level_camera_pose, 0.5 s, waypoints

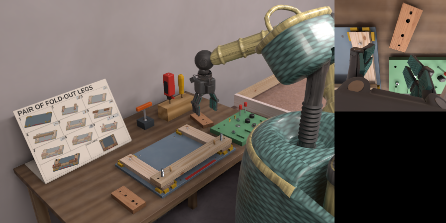R 131 755 1471, 0 100 -1, 90 1 44, 77. Camera 862, -2 46 89, 100 5 0
R533689618500600499590501544077

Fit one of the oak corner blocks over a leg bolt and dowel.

R531697632499600500590501543078
